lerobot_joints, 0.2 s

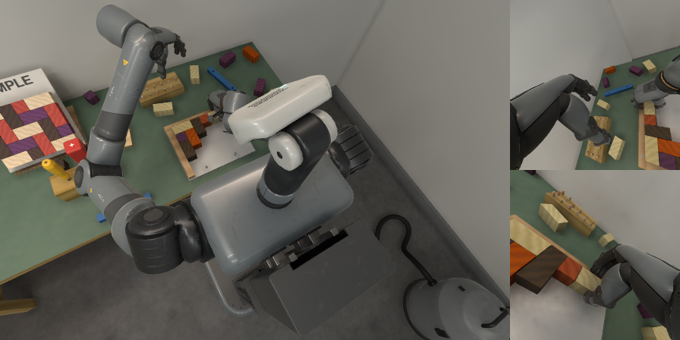R joints 14 32 -43 120 1 -81 56, 519 -100 49, 6 0 -100, 100 -1 6, 40, tips 16 19 123, 26 75 124, 6 75 124, -13 41 62. L joints 52 29 -25 110 59 -91 9, 577 14 296, 3 -5 -100, -60 80 -6, 81, tips 17 2 124, 28 -95 125, 6 -95 125, -13 -40 67. Torso joints 664. Base. Camera -43 147 905, 30 -28 -91, -49 -87 10
{"right_j1.pos": 14.4, "right_j2.pos": 31.9, "right_j3.pos": -43.4, "right_j4.pos": 119.6, "right_j5.pos": 0.6, "right_j6.pos": -81.2, "right_j7.pos": 55.5, "right_grip.pos": 42, "right_thumb_x.pos": 16.5, "right_thumb_y.pos": 18.5, "right_thumb_z.pos": 123.3, "right_index_x.pos": 26.1, "right_index_y.pos": 74.7, "right_index_z.pos": 124.3, "right_middle_x.pos": 5.6, "right_middle_y.pos": 75.2, "right_middle_z.pos": 124.4, "right_ring_x.pos": -13.2, "right_ring_y.pos": 40.7, "right_ring_z.pos": 62.2, "left_j1.pos": 52.2, "left_j2.pos": 29.2, "left_j3.pos": -24.5, "left_j4.pos": 109.9, "left_j5.pos": 58.7, "left_j6.pos": -91.5, "left_j7.pos": 8.6, "left_grip.pos": 84, "left_thumb_x.pos": 16.9, "left_thumb_y.pos": 2.2, "left_thumb_z.pos": 123.7, "left_index_x.pos": 28.0, "left_index_y.pos": -95.4, "left_index_z.pos": 124.9, "left_middle_x.pos": 5.6, "left_middle_y.pos": -95.3, "left_middle_z.pos": 124.8, "left_ring_x.pos": -13.1, "left_ring_y.pos": -40.2, "left_ring_z.pos": 66.7, "t1.pos": 664.0, "forward.pos": 0.0, "left.pos": 0.0, "turn_left.pos": 0.0}

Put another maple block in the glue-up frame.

{"right_j1.pos": 14.6, "right_j2.pos": 31.7, "right_j3.pos": -43.5, "right_j4.pos": 119.3, "right_j5.pos": 0.5, "right_j6.pos": -81.1, "right_j7.pos": 55.5, "right_grip.pos": 41, "right_thumb_x.pos": 16.6, "right_thumb_y.pos": 18.7, "right_thumb_z.pos": 123.3, "right_index_x.pos": 25.8, "right_index_y.pos": 74.3, "right_index_z.pos": 124.3, "right_middle_x.pos": 5.6, "right_middle_y.pos": 75.3, "right_middle_z.pos": 124.3, "right_ring_x.pos": -13.4, "right_ring_y.pos": 40.7, "right_ring_z.pos": 62.3, "left_j1.pos": 52.2, "left_j2.pos": 29.2, "left_j3.pos": -24.5, "left_j4.pos": 109.8, "left_j5.pos": 58.7, "left_j6.pos": -91.5, "left_j7.pos": 8.6, "left_grip.pos": 84, "left_thumb_x.pos": 17.1, "left_thumb_y.pos": 1.5, "left_thumb_z.pos": 123.6, "left_index_x.pos": 27.9, "left_index_y.pos": -95.4, "left_index_z.pos": 124.9, "left_middle_x.pos": 5.6, "left_middle_y.pos": -94.7, "left_middle_z.pos": 124.7, "left_ring_x.pos": -13.1, "left_ring_y.pos": -40.2, "left_ring_z.pos": 66.8, "t1.pos": 664.0, "forward.pos": 0.0, "left.pos": 0.0, "turn_left.pos": 0.0}
